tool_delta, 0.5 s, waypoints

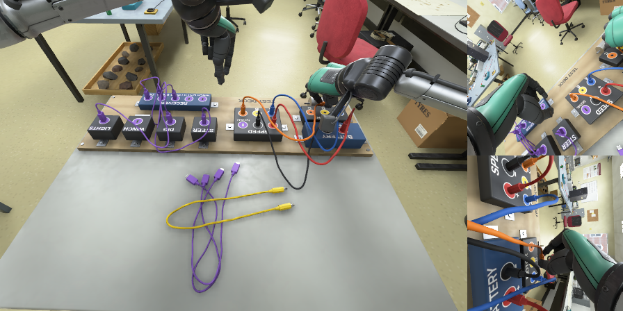R 236 333 457, 42 81 40, -65 -4 76, 0, tips 15 36 125, 16 58 127, 6 45 63, -10 42 56, -22 42 51. L -22 246 445, -2 100 1, -27 0 -96, 13, tips 15 -27 124, 15 -67 125, 6 -43 74, -10 -41 66, -21 -39 60. Base. Head 0 40. Camera 400, 0 77 64, 100 0 0

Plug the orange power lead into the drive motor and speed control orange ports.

R498506488505552506499t502511497i502488496m500500501r500500500l501500500 L500500500500500500499t500500500i501500500m500499500l500500500 B500500500 E501500
